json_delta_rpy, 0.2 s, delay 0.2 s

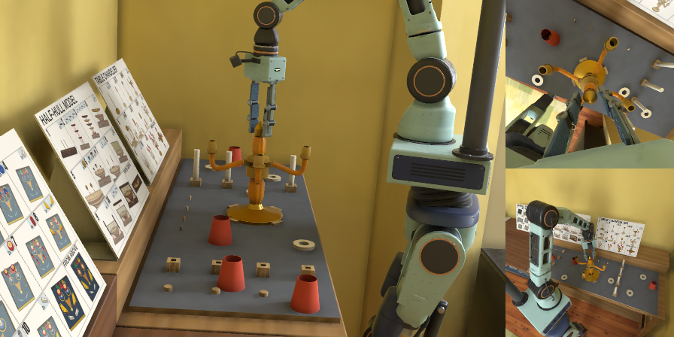R 439 13 1054, 1 0 -100, 82 -57 1, 42. Base. Camera 8 1759 1418, 24 -94 -26, -96 -26 6

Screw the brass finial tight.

{"arm": {"rotation": {"roll": 0.1, "pitch": 0.4, "yaw": 23.4}}}
